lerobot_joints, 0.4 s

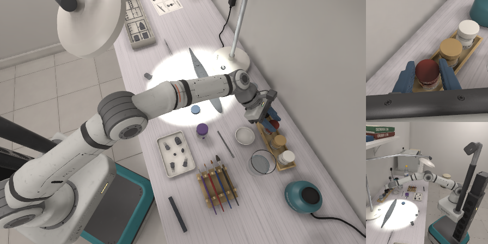R joints -55 63 51 119 -52 94, 659 577 67, 80 -7 -60, -9 -100 -1, 38. Torso joints 350. Camera 515 190 718, -23 36 -91, 90 43 -6
{"j1.pos": -54.6, "j2.pos": 63.3, "j3.pos": 50.6, "j4.pos": 119.0, "j5.pos": -52.1, "j6.pos": 94.1, "grip.pos": 35, "t1.pos": 349.8}

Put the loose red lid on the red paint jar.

{"j1.pos": -55.1, "j2.pos": 65.7, "j3.pos": 45.3, "j4.pos": 121.3, "j5.pos": -57.2, "j6.pos": 94.6, "grip.pos": 48, "t1.pos": 349.4}
